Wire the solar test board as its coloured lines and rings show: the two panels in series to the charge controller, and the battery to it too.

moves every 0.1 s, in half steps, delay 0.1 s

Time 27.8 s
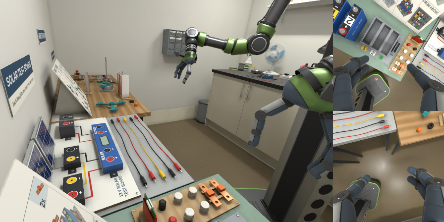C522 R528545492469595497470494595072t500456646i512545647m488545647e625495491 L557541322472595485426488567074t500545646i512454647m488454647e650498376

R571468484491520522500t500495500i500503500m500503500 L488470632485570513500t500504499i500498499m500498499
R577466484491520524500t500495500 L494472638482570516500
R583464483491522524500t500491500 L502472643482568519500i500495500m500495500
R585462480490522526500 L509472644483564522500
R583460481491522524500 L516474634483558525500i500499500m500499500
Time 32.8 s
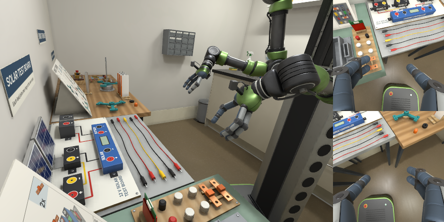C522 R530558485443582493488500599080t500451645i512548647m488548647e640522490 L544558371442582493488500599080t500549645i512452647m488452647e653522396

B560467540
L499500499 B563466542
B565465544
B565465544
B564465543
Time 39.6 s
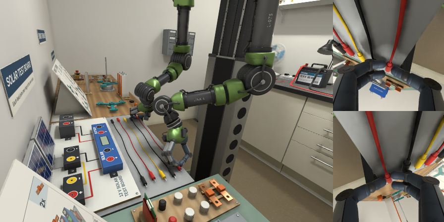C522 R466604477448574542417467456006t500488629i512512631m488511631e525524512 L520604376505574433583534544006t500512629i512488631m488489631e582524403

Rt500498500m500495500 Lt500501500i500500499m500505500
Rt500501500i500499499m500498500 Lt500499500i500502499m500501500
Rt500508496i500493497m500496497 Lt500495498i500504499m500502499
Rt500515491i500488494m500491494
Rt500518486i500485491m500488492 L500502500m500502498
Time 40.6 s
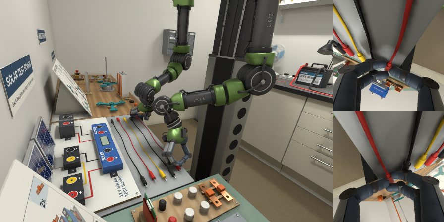C522 R466604477448574542417466456000t500493627i512513631m488501626e525524512 L520604376505574433583534544002t500510629i512488631m488494629e582524403

Rm500502501
R500498500t500505497i500489494m500501500 L500498500t500495497i500507497m500502499
R494488492497502500500m500499500 L494488497503498503500t500494497m500502499
R486470482492504500500t500507496i500488493m500497499 L485474492507494507500i500508497
R476446461476510500500 L475454486518488519500t500494496i500509496m500502499
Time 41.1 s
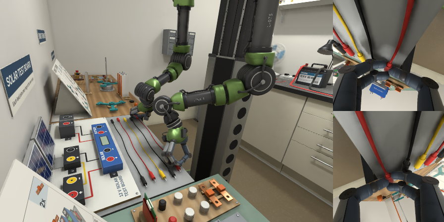C522 R465603477448575542416466457000t500492628i512513631m488502627e525524512 L519603375505575434583534545000t500509628i512488631m488496628e582524403

R469428445462518498500i500487493 L468438479528480531500t500494496m500502499
R474424428449524497500t500507497 L462432473536476541500t500493496i500510495m500502499
R486432417443526494500 L459434471537474545500i500511495m500502499
R503450408440526494500t500508496i500486492m500498499 L455442467539474546500t500493496i500511494m500502499
R515464400439528496500t500507496i500487492 L453450465539474546500t500492496i500512494m500503499
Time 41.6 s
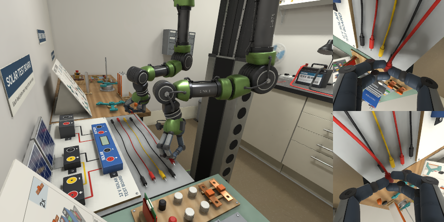C522 R461590463455586523411459481000t500493628i512512631m488501627e526524511 L511591371493588452565540565000t500508628i512488631m488498627e586524409

R525476396437530494500t500509495i500485491m500497498 L449456461539474546500t500492495
R530482392436530496500t500511493i500483489m500495497 L446462459537472545500t500491495i500513493
R535486391435530495500t500513491i500481488m500494496 L444468457537472545500m500503498
R537488391435530495500t500515489i500480486m500493495 L443474456539472546500
R537488391433530493500t500516488i500478485m500492494 L443478456539474546500
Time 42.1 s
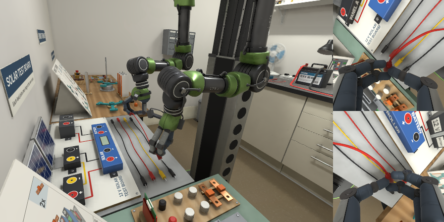C522 R466585439460591491410462520000t500493628i512513631m488500627e528524514 L499583363470592475536535586000t500507628i512488631m488499627e579525411

R537488391433528493500t500517487i500477484m500491494 L441482455539474546500i500514492
R537488391432528495500 L440482456539474546500m500502499
R537490388433530496500 L440484456539474546500m500503499
R536492389433530496500 L440486456539474546500
R534492388435530495500 L439488458539472546500
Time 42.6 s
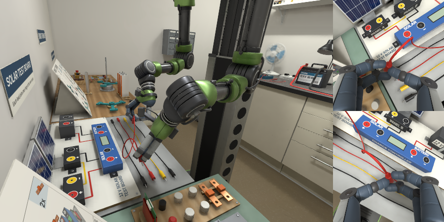C522 R474582414458580458417484553000t500493628i512513631m488498626e529523519 L485579353442581492509515598000t500507628i512488631m488499627e571525405

R527492390435528495500 L437492459539472546500t500492495
R516494390437526494500i500476483m500492494 L437498462537474545500
R497498400449522497500 L435504465534478539500
R483500412464518497500 L438508467527480533500
R477500433480510501500 L446510476517488520500t500493496m500501499
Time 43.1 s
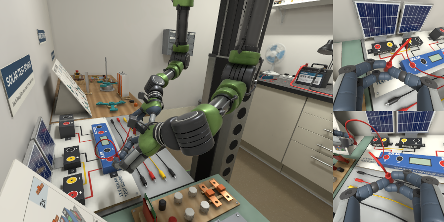C522 R477580390451559436429515569000t500493628i512513631m488498626e522525513 L471578345420560499489487599000t500508628i512488631m488499627e564525396

R482498454t500516489m500493494 L462508485509494511500t500492495m500502498
R489498476496500502500t500513493i500479486m500496497 L478504494t500493496m500501499
R495498490497500500500t500509496i500482488m500498498
Rt500506499i500484490m500501500
Rt500506498
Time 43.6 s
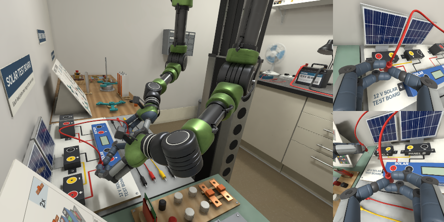C522 R474580382448554434431519570000t500493628i512513631m488499627e520525507 L464579342416555500487480597000t500508628i512488631m488499627e561524391

R501500501m500499499
R501500501
hold
hold
L500498503
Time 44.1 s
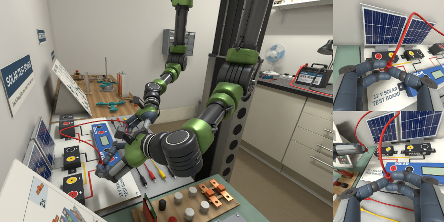C522 R474580382448554434431520570000t500492629i512513632m488500628e520525507 L464579342416555500487480597000t500508628i512488631m488499627e561524391

hold
R500498503 L499498504
hold
R500498503
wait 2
R494498495501500499500i500483488 L491498498
R485498487 L478500491t500493497i500514491m500502499
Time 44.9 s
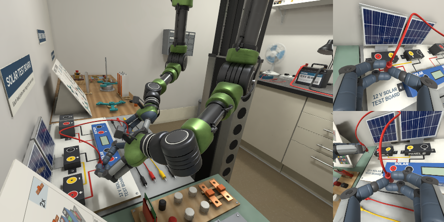C522 R474580382448554434431519570000t500492629i512513632m488500628e520525507 L464579342416555500487480597000t500508628i512488631m488499627e561524391

R469500472503500497500 L457504482499498499500
R457502461506500497500 L441508476497498497500
R450506454507500495500 L434512472494498495500
R453512457510500495500 L436518472493500493500
R463520469510500495500 L449524478493500493500t500492496i500516490m500503498
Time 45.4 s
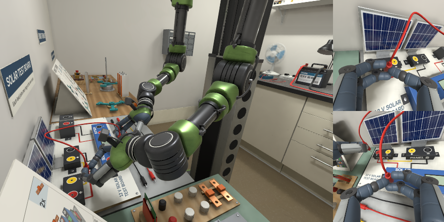C522 R466581374450558436431519570000t500492629i512513632m488500628e515525496 L453581337417556498485482597000t500508629i512488631m488499628e552522383

R478524480507500495500 L465526487493500496500t500489494i500517489m500505497
R488524492 L483526495t500490494
R496518499 L494520500t500493496i500515490m500502498
R500512503 Lt500493497
R501504501 L501504501
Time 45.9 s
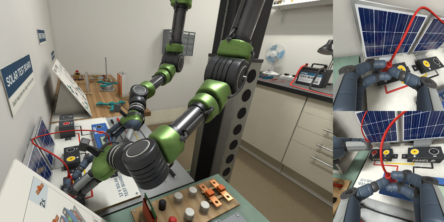C522 R462586371451561438432518571000t500492629i512513632m488500628e513525491 L447587335419558496485486598000t500508629i512488632m488499627e547519378

L501500501
hold
hold
L501498501501500499500
R500500503 L501500501
R500506503 L501504501500500497500
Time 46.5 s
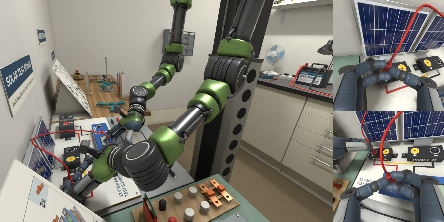C522 R462586371451561438432518571000t500492629i512513632m488500628e512525491 L447587334419558496485486598000t500508629i512488632m488499627e547519378

R499510501499500501500 L500510503500500497500
R500514500 L500512503
R501514501 L500512503
R503514503 L501514501
R503512503 L501512501
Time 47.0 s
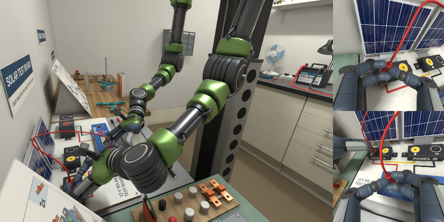C522 R461589370451561438432518571000t500492629i512513632m488500628e512525490 L447590334420559496485486598000t500508629i512488632m488499627e545518376

R500512503t500506498i500483487 L503512503
R500512503t500507497i500482486m500497497 L502510504t500492496i500516489m500503498
Rt500509495i500481485m500496496 Lt500490494i500518488m500504497
Rt500512493i500479484m500494495 Lt500487492i500519486m500506496
Rt500514491i500478482m500493494 Lt500485490i500521484m500508494
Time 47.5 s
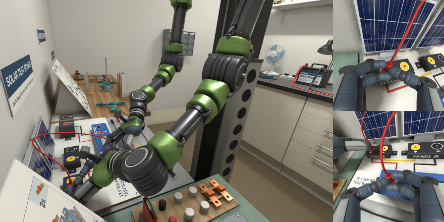C522 R461590371451560437432518571000t500493629i512512631m488500627e511524489 L447592335420559496485486598000t500508629i512488632m488500627e544518376

Rt500516490i500476481m500491494 L501502501t500484488i500523483m500509494
Rt500517488i500475479m500490492 Lt500482486i500524481m500510492
Lt500482487m500509493
Rt500518488i500474479 Li500525481m500509493
Rm500491493
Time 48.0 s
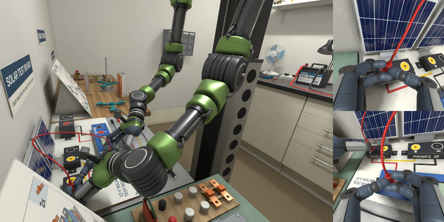C522 R461591371451560437432518571000t500493629i512513631m488498627e511524489 L447592335420559496485486598000t500507628i512487631m488502627e544518375

R501504501 L501504501
R501508501 L500508500
R500514500 L500514500
R500518500 L501518501
R501520501 L501520501
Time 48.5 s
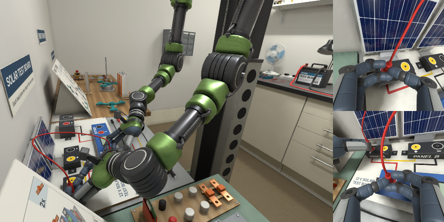C522 R461591370451560437432518571000t500493629i512513631m488498627e511524488 L447592334419559496485486598000t500507628i512488631m488502627e543517374

R501524501 L503522503
L501522501
Rt500517489i500474478
Rt500520482i500477487
hold
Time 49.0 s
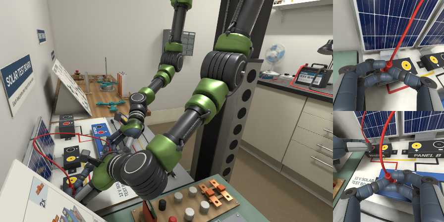C522 R461592370450560437432518571000t500493628i512513631m488497627e511524487 L447594334419559496485486598000t500507628i512487631m488502626e542516373

hold
hold
R500506506t500510493i500487494m500496497 L501506501t500491495i500514492m500504497
R499500504t500500501i500499500m500500501 L501500501t500499500i500501500m500501500
R499498504t500498500i500501500m500502500 L500498503t500502500i500499500m500499500
R502498504t500497500i500503500m500503500 L501498501t500503500i500497500m500497500
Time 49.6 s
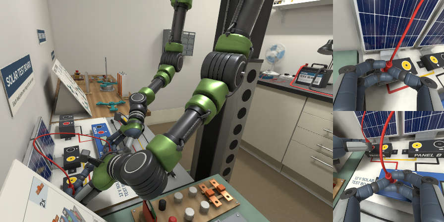C522 R462592370451560437432518571000t500493628i512513632m488498627e511524488 L447593334420559496485486598000t500508628i512487632m488502627e543517374

R505490510t500496500i500504500m500504500 L509490502t500504500i500496500m500496499
R515480519503500500500t500495501i500505500m500511502 L523480505t500506501i500494500m500489501
R532462540507496501500t500495501i500503499m500513503 L547464511t500507501i500498499m500488502
R549448559517492502500t500496501i500498499m500511503 L573448518t500504501i500502499m500490503
R562444575530484503500i500496499 L593436531m500494503
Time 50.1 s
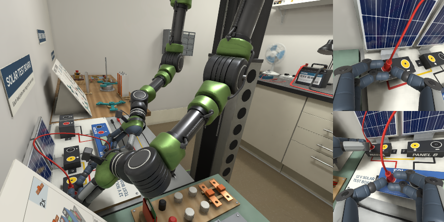C522 R464589374452562439431516570010t500487628i512518631m488509629e515525496 L452590335420560496485486598012t500515629i512482631m488491628e551521381

R563448582543478504500t500499501m500503501 L603430545499500499500m500496502
R556466584550476505500t500499501m500502501 L603440556492506490500
R544482586551478506500 L596452558482512481500
R523496594553478505500 L583470554473520467500
R506502603554476503500 L572484546464526456500
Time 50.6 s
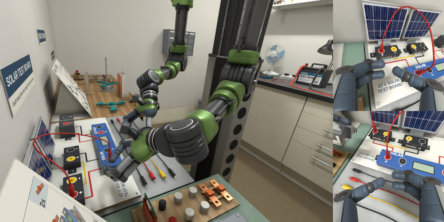C522 R477581391457578453420492560012t500485629i512514631m488514630e520525507 L473578345424565495488493599014t500516629i512485630m488486630e567525400

R487504610557472503500 L563494541459530449500
R475506613561472504500 L560500538455530448500
R466506615561470504500 L558502537455530448500
R464506613563470506500 L560506535456530447500
R463508615561470504500 L558506534458530448500
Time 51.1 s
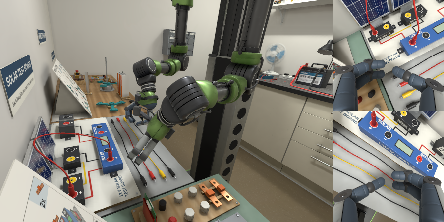C522 R473582415461590481412469535012t500485629i512514630m488514630e521525507 L487577353450585485512524596014t500516629i512485630m488486630e573525407

R463508612563470506500 L560510535458530448500
R463508612563470506500 L557512536458530448500
R463508612563470506500 L557516536456530447500
R464510613559472510500 L557520536455530448500
R467514613552472515500 L555526534454530450500
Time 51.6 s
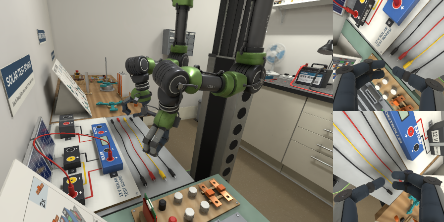C522 R464584441457589513410457498012t500485629i512514630m488514630e520525505 L500580360480591465545541580014t500516629i512485630m488486630e579525408

R474522612549470518500 L553532534454530453500
R482530608547470516500 L550538532456530457500
R493538594544474511500 L545544528460528461500
R504542576537482504500 L539548522466524466500
R509538552527490500500 L529542516476516473500
